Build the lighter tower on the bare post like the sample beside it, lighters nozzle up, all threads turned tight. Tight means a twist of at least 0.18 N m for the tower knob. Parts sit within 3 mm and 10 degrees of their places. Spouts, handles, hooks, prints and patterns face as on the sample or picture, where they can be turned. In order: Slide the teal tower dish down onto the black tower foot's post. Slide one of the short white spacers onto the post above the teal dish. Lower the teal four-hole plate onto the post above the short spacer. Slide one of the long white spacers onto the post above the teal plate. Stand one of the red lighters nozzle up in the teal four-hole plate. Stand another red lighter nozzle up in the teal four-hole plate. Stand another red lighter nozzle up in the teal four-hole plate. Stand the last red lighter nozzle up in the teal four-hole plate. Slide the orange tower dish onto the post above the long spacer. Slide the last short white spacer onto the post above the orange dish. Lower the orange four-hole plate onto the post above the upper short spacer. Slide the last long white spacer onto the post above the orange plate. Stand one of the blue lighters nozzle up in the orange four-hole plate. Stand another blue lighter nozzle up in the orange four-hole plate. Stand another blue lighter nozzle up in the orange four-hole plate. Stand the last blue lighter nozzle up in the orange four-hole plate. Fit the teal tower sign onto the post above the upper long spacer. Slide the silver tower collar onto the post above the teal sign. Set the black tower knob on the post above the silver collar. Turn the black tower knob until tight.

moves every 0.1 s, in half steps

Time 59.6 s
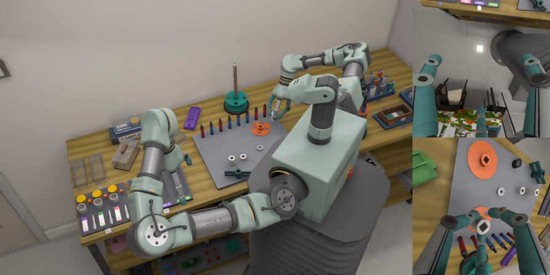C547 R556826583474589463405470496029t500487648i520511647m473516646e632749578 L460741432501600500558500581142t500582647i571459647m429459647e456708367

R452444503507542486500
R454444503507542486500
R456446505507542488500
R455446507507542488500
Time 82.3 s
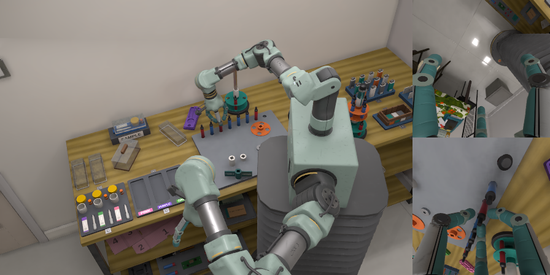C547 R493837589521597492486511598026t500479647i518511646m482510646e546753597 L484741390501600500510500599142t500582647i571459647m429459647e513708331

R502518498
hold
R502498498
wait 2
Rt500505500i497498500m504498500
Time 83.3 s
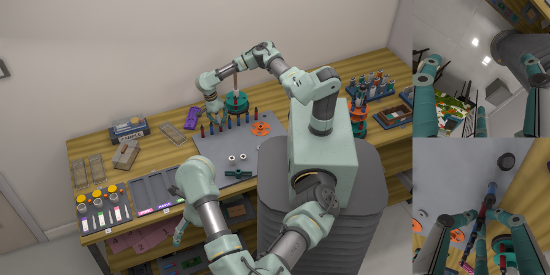C547 R493839589521598492486511598016t500485647i515509646m486508647e546754597 L484741390501600500510500599142t500582647i571459647m429459647e513708331

Rt500509496i490494495m511494494
Rt500502499i498499499m502499499
Rt500505498i494496497m506496497
Rt500510496i488493494m512493494
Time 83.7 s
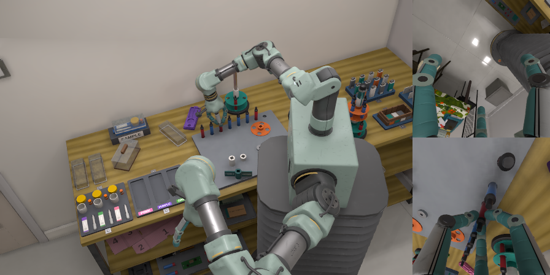C547 R493839589521598492486511598012t500487646i513508646m488507646e546754597 L484741390501600500510500599142t500582647i571459647m429459647e513708331

Rt500512494i485491491m515491491
R502488498i486492492m514492492
R502476498t500510495i488493493m512493493
R500462498t500509496i489494494m511493494
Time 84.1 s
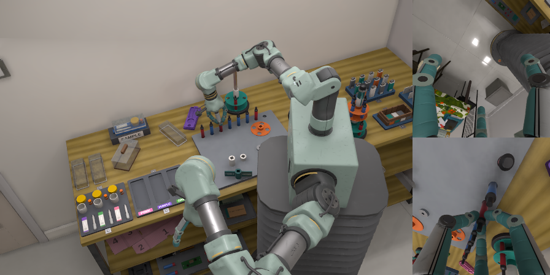C547 R493837589520598492486511598010t500488646i512507645m489507646e546753597 L484741390501600500510500599142t500582647i571459647m429459647e513708331

R502450500t500508496m510494494
R503446510500496500500i490494495m509494495
R508446527500490502500t500507496i491495495
R514456553500480504500m508495495
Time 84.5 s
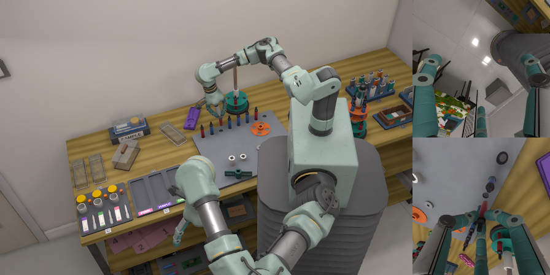C547 R493828592520598493482511598011t500487646i512507645m489507646e549750598 L484741389501600500510500599142t500582647i571459647m429459647e513708331

R522468580500472504500t500507497i491495496
R527478600502464504500i490494495m509495495
R528482610502460504500t500509496i489493494m511494494
R528480612502460504500
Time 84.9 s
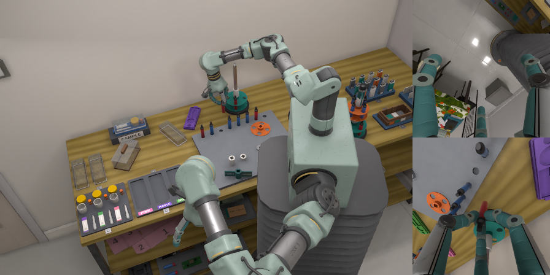C547 R497824610518598497460510591011t500487646i512507646m489507645e554748600 L484741390501600500510500599142t500582647i571459647m429459647e513708331

R528478610502460504500t500508496i490494495m510494495
R528476606502460504500i491495495m509494495
R525476598502462504500t500507497m508495496
R520486578502470502500
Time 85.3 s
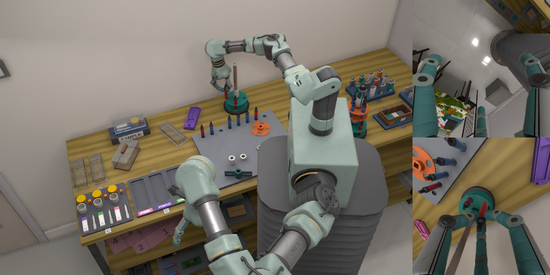C547 R502821630516599501440509579011t500487646i512507646m488507646e555747600 L484741390501600500510500599142t500582647i571459647m429459647e513708331

R514506549502480502500t500506497i492495496
R506516523m507495496
R504512506502496500500i493496496m507496496
Rt500506497
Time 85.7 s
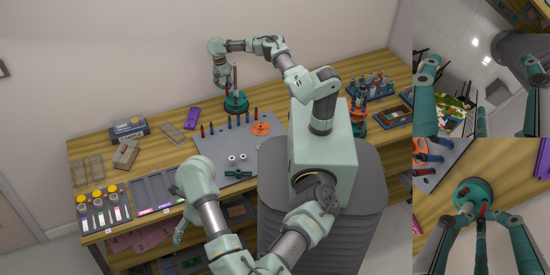C547 R503823635515599503435508575011t500487646i512507646m488507646e554749600 L484741390501600500510500599142t500582647i571459647m429459647e513708331

hold
R502496498i492495496
Rt500507497m508495496
hold
R502500498
R502508498498500500500
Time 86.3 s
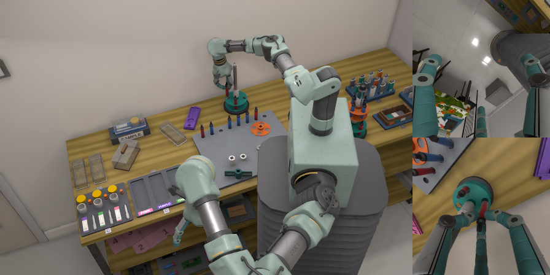C547 R503823635516599503435508575011t500487646i512508646m488507646e554749600 L484741390501600500510500599142t500582647i571459647m429459647e513708331

R504516500
R502520500498500500500
R502522498t500506497m507496497
R502526496
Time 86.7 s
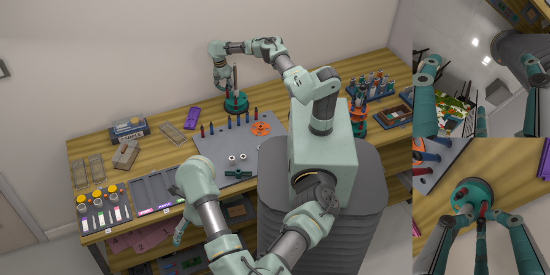C547 R503827635516599502435509575011t500487646i512508646m488507646e553750599 L484741390501600500510500599142t500582647i571459647m429459647e513708331

R502530496e486506495
R502534496t500505497i493496496
R500532496m506496497
R502526496t500505498i494496497
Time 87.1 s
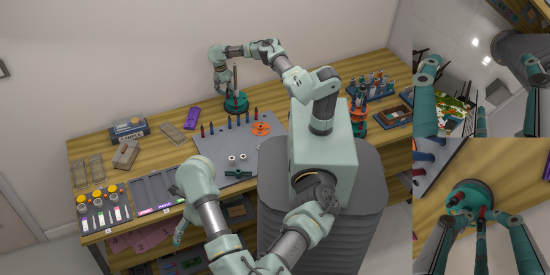C547 R503834635516599502435509575011t500487646i512507646m488507646e551752599 L484741390501600500510500599142t500582647i571459647m429459647e513708331

R502516496t500506497i492495496m508495496
R502506498t500508497i491494495m509495495
hold
Ri491495495
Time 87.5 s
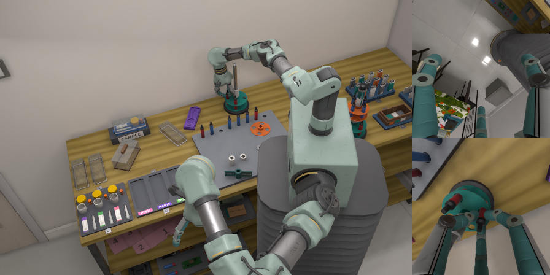C547 R503836635516599502435509575011t500487646i512507646m489507646e550753598 L484741390501600500510500599142t500582647i571459647m429459647e513708331

Rt500507497i492495496m508496496
Rt500506497i493496496m507496496
Rt500488500i507504499m493504499
Rt500491498
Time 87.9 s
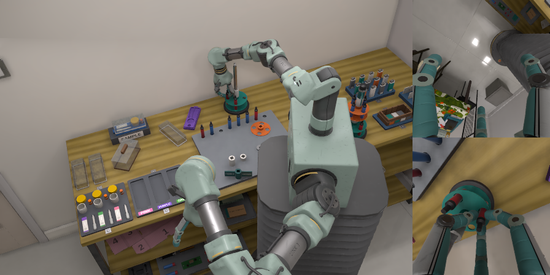C547 R503836635516599502435509575017t500482646i515508645m487508645e550753598 L484741390501600500510500599142t500582647i571459647m429459647e513708331

Rt500491498i507504499m493504499
Rt500497500i505503501m495503501
Rt500500502i501501502m498501502
Ri499499502m500500502
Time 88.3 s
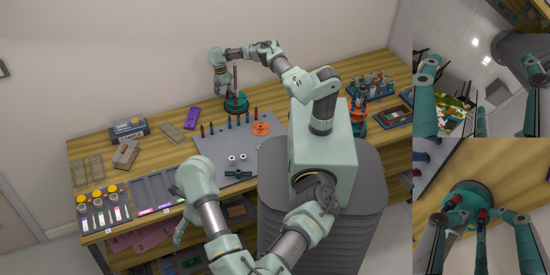C547 R503836635516599502435509575030t500477646i520512646m480511646e550753598 L484741390501600500510500599142t500582647i571459647m429459647e513708331

Rt500502501
hold
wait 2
R502470498
R500446496
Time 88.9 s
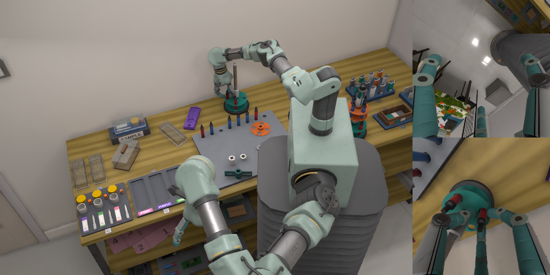C547 R503836635516599502435509575026t500479646i519510646m481511647e550753598 L484741390501600500510500599142t500582647i571459647m429459647e513708331

R495430486500498502500
R484436469502496504500
R470446442503494508500
R456458417505490512500
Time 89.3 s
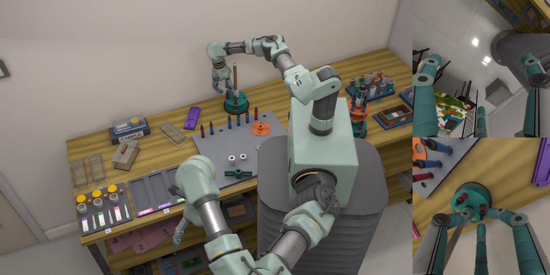C547 R500824630513599504433506574026t500479646i519510646m481511647e555748600 L484741390501600500510500599142t500582647i571459647m429459647e513708331

R445464400505488514500
R442468393507488515500
R440474391507488517500
R440484389507486517500
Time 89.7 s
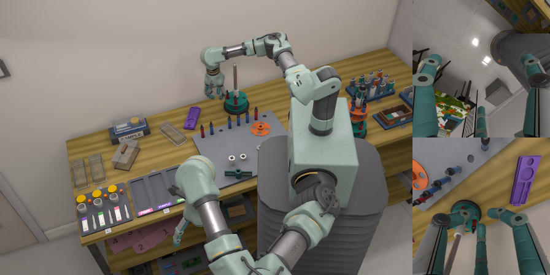C547 R489819612504600509427497569026t500479646i519510646m481511647e557746601 L484741390501600500510500599142t500582647i571459647m429459647e513708331

R442496390507486517500
R442506391509486515500
R444518394509488515500
R447526402509488513500
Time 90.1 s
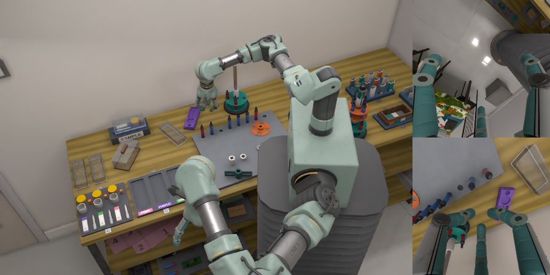C547 R478820592493599514422486562026t500479646i519510646m481511647e550748599 L484741390501600500510500599142t500582647i571459647m429459647e513708331

R458528421507490511500
R470522442503492508500
R486514469502496506500
hold
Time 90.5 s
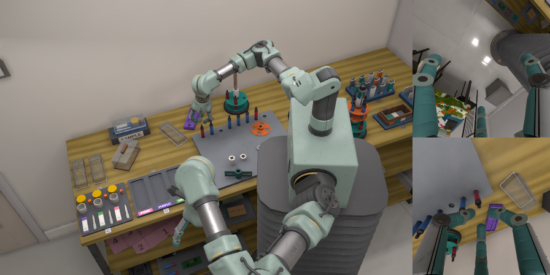C547 R472825580487598517420480557026t500479646i519510646m481511647e544752597 L484742389501600500510500599142t500582647i571459647m429459647e513708331

R502498498
R502496500
hold
hold
hold
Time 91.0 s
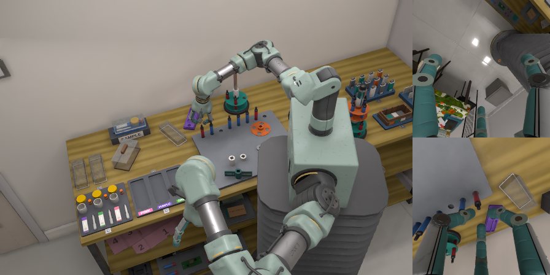C547 R472825580486598517420479557026t500479646i519510646m481511647e544752597 L484741389501600500510500599142t500582647i571459647m429459647e513708331

R502520500e492502497
R502544500
R502560500
R502560500
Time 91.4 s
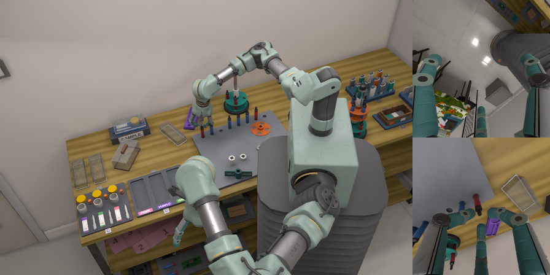C547 R471831580486598517421479557026t500479646i519510646m481511647e542754596 L484741389501600500510500599142t500582647i571459647m429459647e513708331

R502550500
R504536500
R504518500
hold
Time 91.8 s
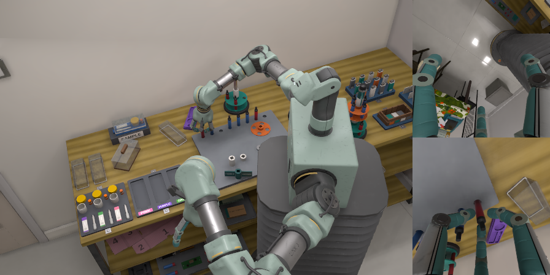C547 R472839581486598517421479557026t500479646i519510646m481511647e542757595 L484741390501600500510500599142t500582647i571459647m429459647e513708331

R502498498
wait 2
Rt500505500i496498500m504497500
hold
Rt500505500i496498500m504497500
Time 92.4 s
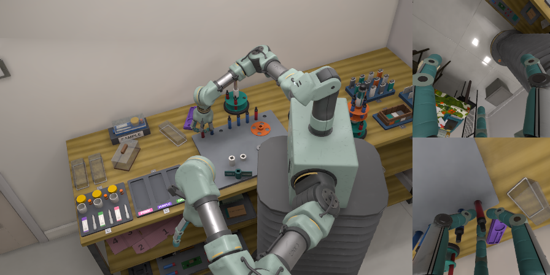C547 R472839581486598517420479557022t500482646i517510647m483510647e542757595 L484741389501600500510500599142t500582647i571459647m429459647e513708331

Rt500501500i499500500m501500500
Rt500506497i491495496m509495496
Rt500502500i497499500m503499500
Rt500505498i493496497m507496497
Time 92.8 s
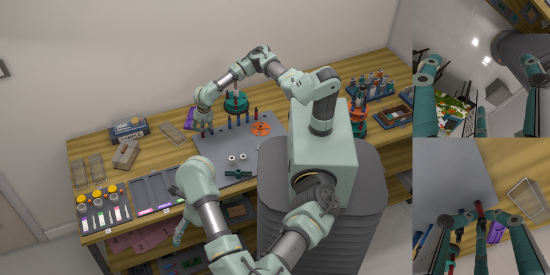C547 R472839581486598517420479557013t500486646i513507646m487507646e542757595 L484741389501600500510500599142t500582647i571459647m429459647e513708331

Rt500511495i486492492m514492492
Rt500514492i482489488m519490488
Rt500512494i485491490m515492490
Rt500510495i487492492m514493492
Rm513493492
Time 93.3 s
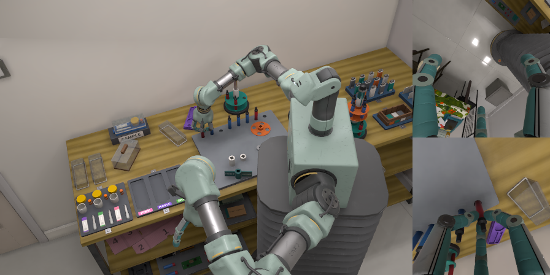C547 R472839581486598517420479557010t500487645i512507645m489506646e542757595 L484741389501600500510500599142t500582647i571459647m429459647e513708331

R502488500i488493492
R502474500t500509495
R500454500
R500438498
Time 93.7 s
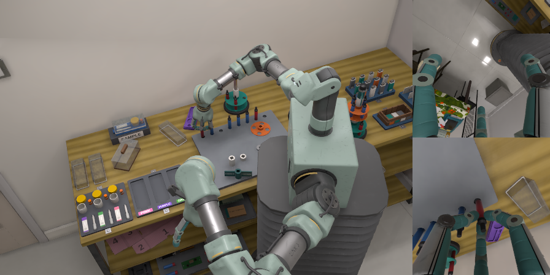C547 R472836581486598517420479557010t500487645i512507645m489506645e542756596 L484741389501600500510500599142t500582647i571459647m429459647e513708331

R502416498500494498500t500511494i486492491m514492491
R502394498500482496500t500512494i485491491m516492490
R502374500500470494500t500513494m516491490
R502366500501462492500i484490490
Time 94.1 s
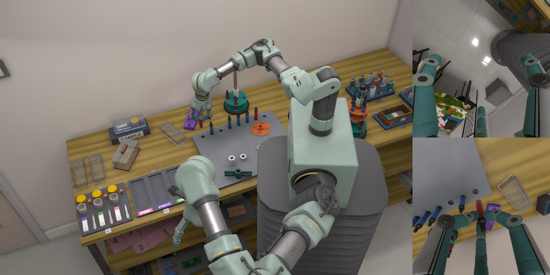C547 R471818581486598516415480549010t500487645i512507645m489506645e544749597 L484741389501600500510500599142t500582647i571459647m429459647e513708331

R502366500499460492500
R500366500499460492500t500512493i485491491
R502366500499460492500t500511494i486491492m515492491
R502364500498460494500
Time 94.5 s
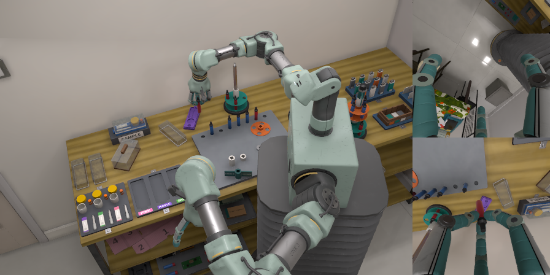C547 R471794581488599512405485526010t500487645i512507645m489506645e545741598 L484741389501600500510500599142t500582647i571459647m429459647e513708331

R506368506498458494500i487492492m514493491
R513376517498458494500
R524392532498456494500
R537410549498456494500
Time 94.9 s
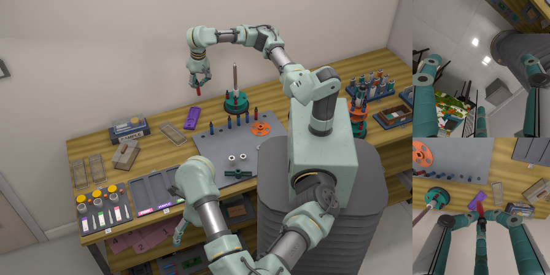C547 R473772583489599507401489500010t500487645i512507645m489506645e545734598 L484741389501600500510500599142t500582647i571459647m429459647e513708331

R547432568498456496500
R560454585498456496500
R569472597498456496500
R575486606500458496500
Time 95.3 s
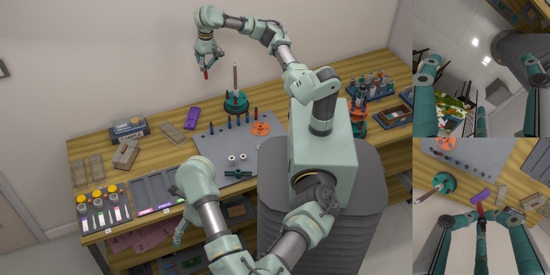C547 R481762595490599503404491475010t500487645i512507645m489506645e553732600 L484741389501600500510500599142t500582647i571459647m429459647e513708331

R574494608500458498500
R576498608498460498500
R576498608498458498500
R576498608498458498500
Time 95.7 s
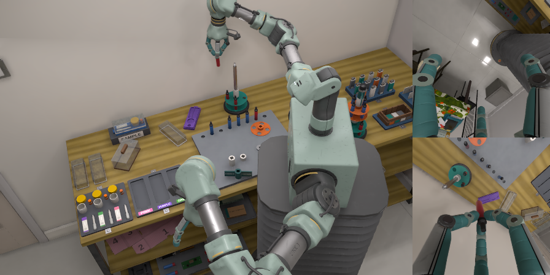C547 R496762618491600499415491448010t500487645i512507645m489506645e563734601 L484741390501600500510500599142t500582647i571459647m429459647e513708331

R575506604500458498500
R569518597500456500500
R562536585500456500500
R551556570498454500500
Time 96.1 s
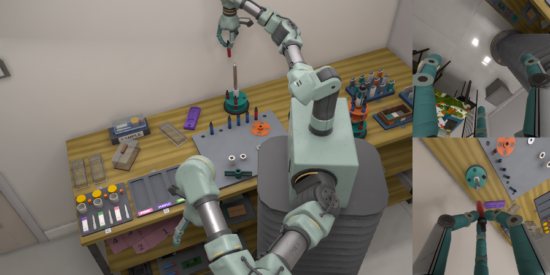C547 R509765637492600495432491427010t500487645i512507645m489506645e566735602 L484741390501600500510500599142t500582647i571459647m429459647e513708331

R538578551498454500500
R526598534498454502500
R517612519498454504500
R509622509498456504500
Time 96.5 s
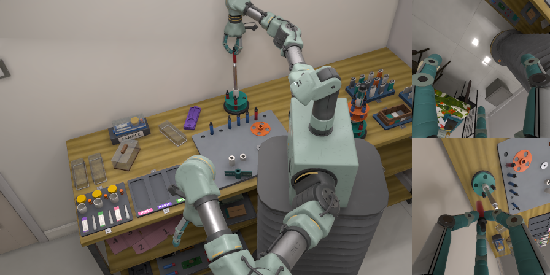C547 R514782644494599490455488411010t500487645i512507645m489506645e567738602 L484741390501600500510500599142t500582647i571459647m429459647e513708331

R504626502500458504500
R500628498498458504500
R500624498498460504500
R500618498498462504500
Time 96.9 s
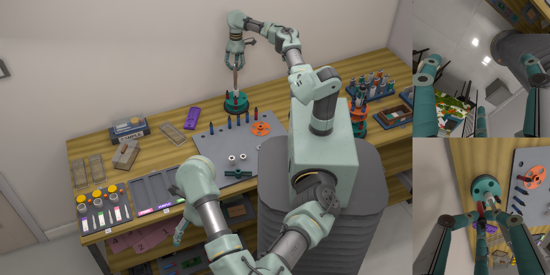C547 R514806645495599487480486403010t500487645i512507645m489506645e566743602 L484741390501600500510500599142t500582647i571459647m429459647e513708331

R502600498500470504500
R502576496500482504500
R502546496500492502500i486491491m513492492e478514498
R502520496
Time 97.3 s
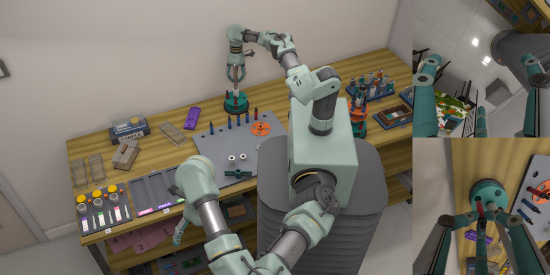C547 R514823645495599485494485401010t500487645i512507645m489506645e562748601 L484741390501600500510500599142t500582647i571459647m429459647e513708331

hold
hold
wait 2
R502496498
R502500498
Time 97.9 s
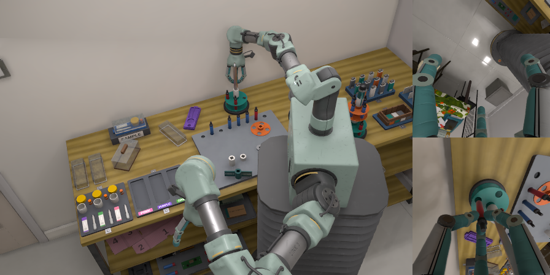C547 R514823645495599485494485401010t500487645i512507645m489506645e562748601 L484741390501600500510500599142t500582647i571459647m429459647e513708331

R500508498502500498500
R498514498502500496500
R498520500
R500522500
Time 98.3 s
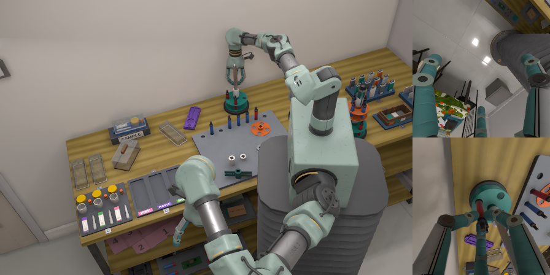C547 R514827645497599486494486401010t500487645i512507645m489506645e559750601 L484741390501600500510500599142t500582647i571459647m429459647e513708331

R502526498
R502530496
R504534496
R502532496
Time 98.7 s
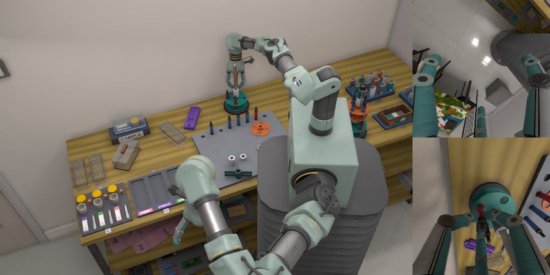C547 R514833645497599486494486401010t500487645i512507645m489506645e557753600 L484741390501600500510500599142t500582647i571459647m429459647e513708331

R502528496
R502516496
R502506498502500498500
Rt500512494i486491492
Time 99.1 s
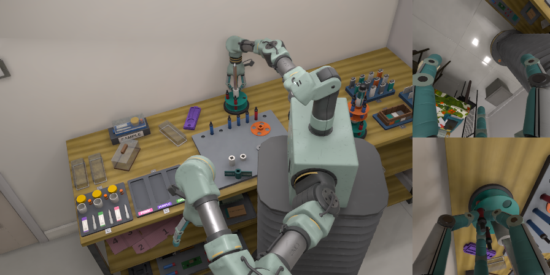C547 R514836645497599486493486401010t500487645i512507645m489506645e556755599 L484741390501600500510500599142t500582647i571459647m429459647e513708331

hold
R502498498500500500500
hold
hold
hold
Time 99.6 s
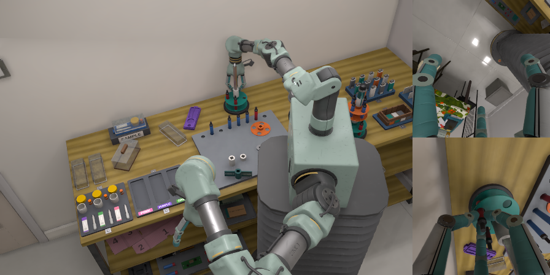C547 R514836645497599486493486401010t500487645i512507645m489506645e555755599 L484741390501600500510500599142t500582647i571459647m429459647e513708331

Rt500506497i493495496m507496497
Rt500501500i499500500m501500500
Rt500498500i501501500m499501500
Rt500497500i502501500m498501500
Rt500496500i503501500m497501500
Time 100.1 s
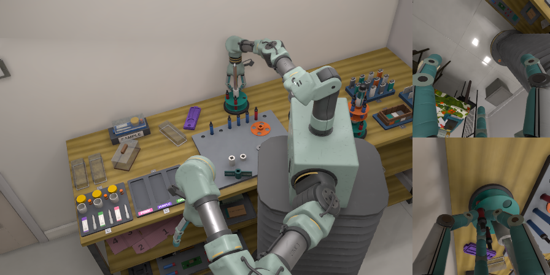C547 R514836645497599486494486401014t500485646i513508646m487508646e555755599 L484741390501600500510500599142t500582647i571459647m429459647e513708331

Rt500494500i505503500m495503500
Rt500494501m495503501
Ri504502501
hold
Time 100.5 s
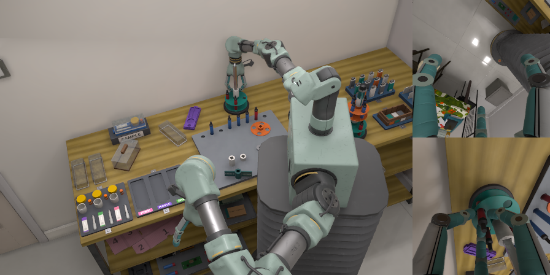C547 R514837645498599486494486401026t500478647i519511646m482510646e555755599 L484741390501600500510500599142t500582647i571459647m429459647e513708331

Rt500499500m498501500
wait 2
R502482496
R502460496
R502442496
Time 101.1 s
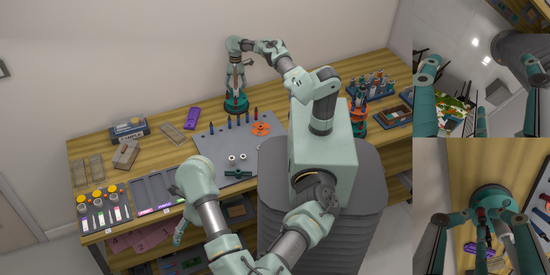C547 R514834645498599487494486401029t500478646i519511646m480511646e557754600 L484741390501600500510500599142t500582647i571459647m429459647e513708331

R502438496
R502452496
R502472498
hold
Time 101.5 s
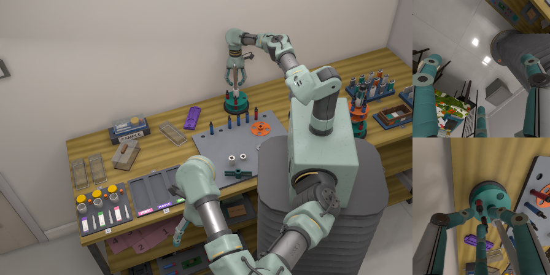C547 R514826645497599487494487401029t500478646i519511646m480511646e560749601 L484741390501600500510500599142t500582647i571459647m429459647e513708331

hold
R502496498
hold
hold
hold
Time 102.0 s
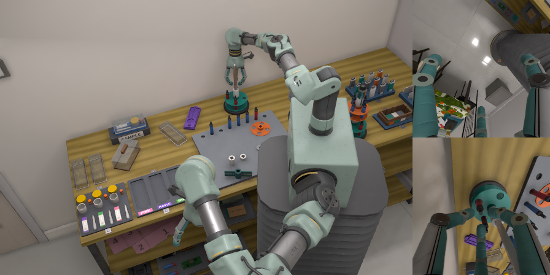C547 R514826645497599486494486401029t500478646i519511646m480511646e560749601 L484741390501600500510500599142t500582647i571459647m429459647e513708331

R502496496
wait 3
B498499496
B491495482
B481489463
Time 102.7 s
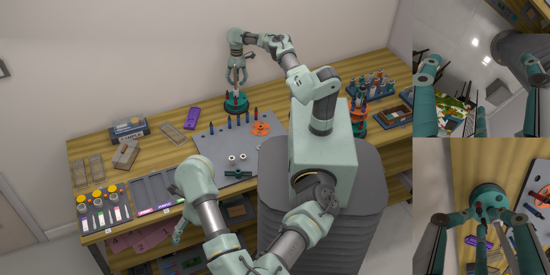C547 R518825646498599487492487401029t500478646i519511646m480511646e564749602 L483742391501600500512500599142t500582647i571459647m429459647e512708332

B473485447
B469483438
R510500503 B468483437
B471484444
